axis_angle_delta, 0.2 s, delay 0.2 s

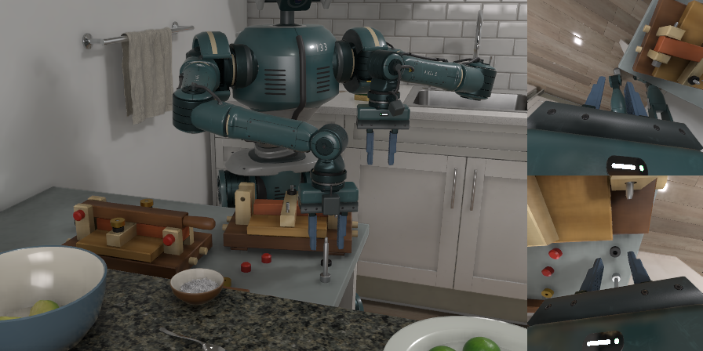R 543 -83 50, -1 0 -100, 22 98 0, 44. L 399 100 168, 0 0 -100, -37 -93 0, 35. Base. Camera 1537 -494 543, -91 26 -31, 27 96 -1

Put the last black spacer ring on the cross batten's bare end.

right position: 0.0 0.0 -2.9; rotation: -0.86 -0.51 0.00 0.5
base: 0.0 0.0 0.0
